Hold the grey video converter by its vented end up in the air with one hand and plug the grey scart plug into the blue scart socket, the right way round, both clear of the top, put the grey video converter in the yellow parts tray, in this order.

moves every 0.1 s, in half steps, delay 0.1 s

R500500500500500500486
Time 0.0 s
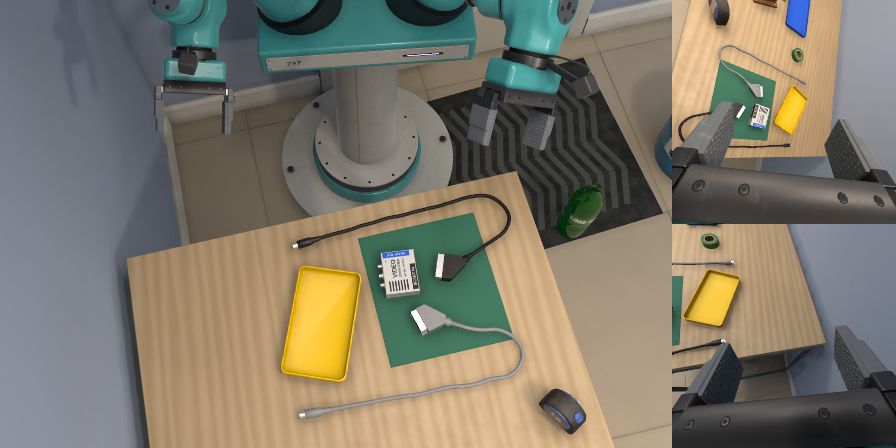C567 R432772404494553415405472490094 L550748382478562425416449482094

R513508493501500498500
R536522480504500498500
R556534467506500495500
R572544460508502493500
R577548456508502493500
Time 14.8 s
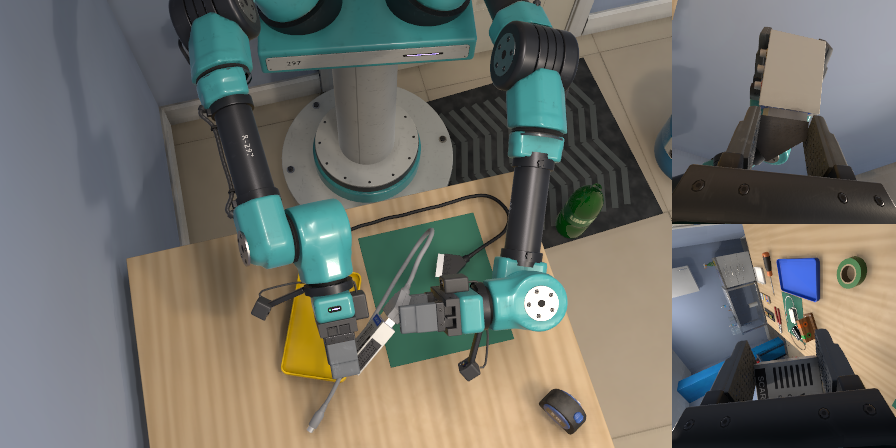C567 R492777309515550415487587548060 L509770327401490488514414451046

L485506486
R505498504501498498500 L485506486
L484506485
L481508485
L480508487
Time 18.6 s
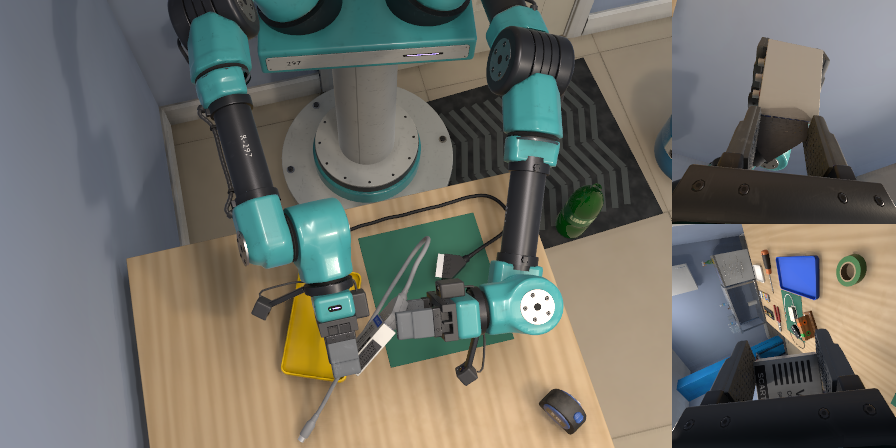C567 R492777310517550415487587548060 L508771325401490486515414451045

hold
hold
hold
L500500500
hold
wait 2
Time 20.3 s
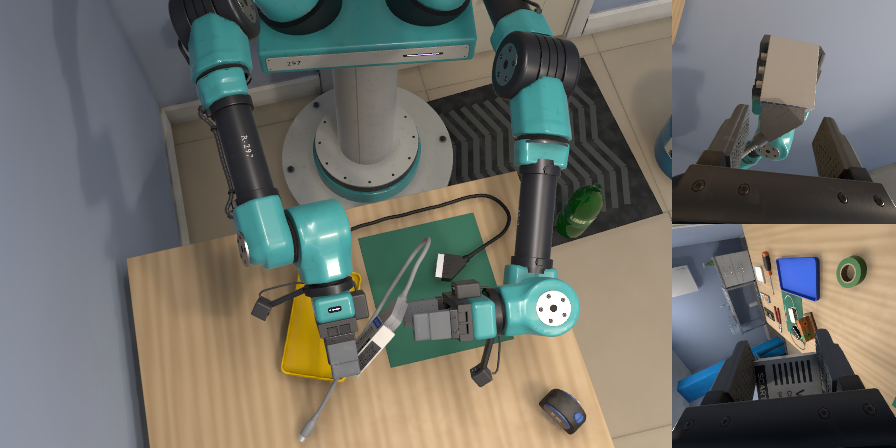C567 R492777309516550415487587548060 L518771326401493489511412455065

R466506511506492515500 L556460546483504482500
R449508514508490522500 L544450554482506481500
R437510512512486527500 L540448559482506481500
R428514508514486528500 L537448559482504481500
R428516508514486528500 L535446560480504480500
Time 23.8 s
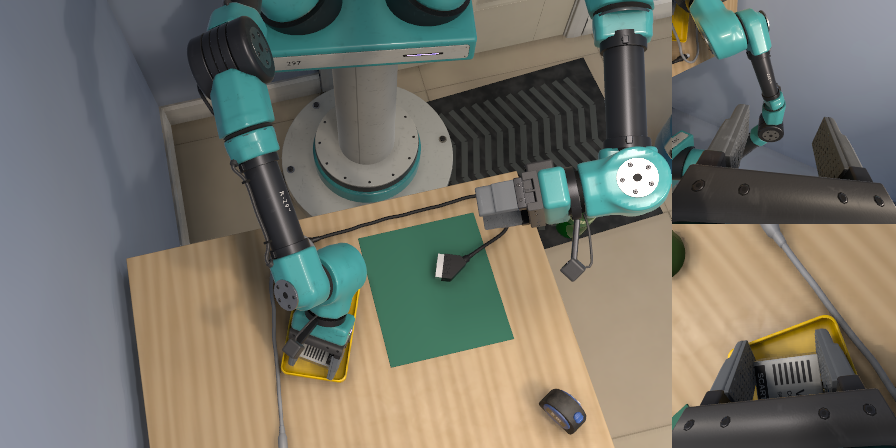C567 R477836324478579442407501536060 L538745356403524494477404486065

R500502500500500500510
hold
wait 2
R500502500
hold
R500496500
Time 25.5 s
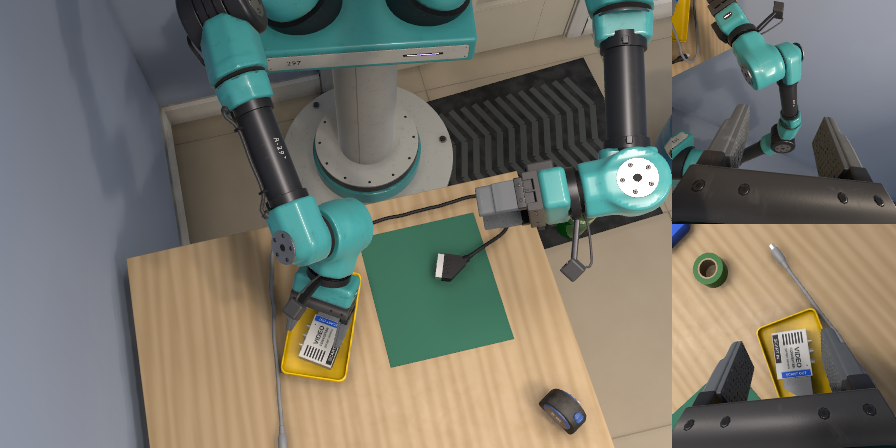C567 R480808332478579442407501536070 L538745356403524494477404486065

hold
hold
hold
hold
hold
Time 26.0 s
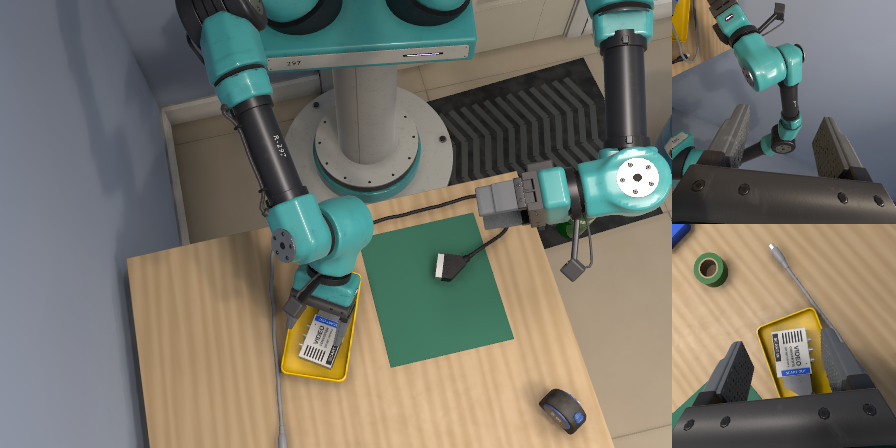C567 R480808332478579442407501536070 L538745356403524494477404486065

hold
hold
hold
hold
hold
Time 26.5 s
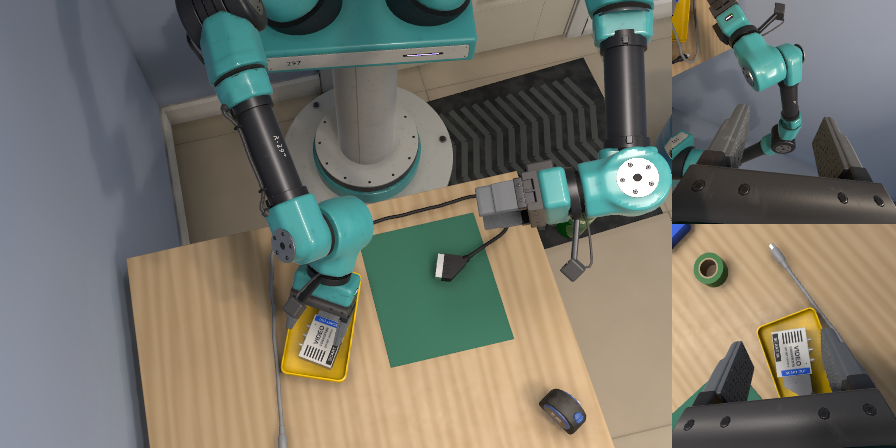C567 R480808332478579442407501536070 L538745356403524494477404486065

done
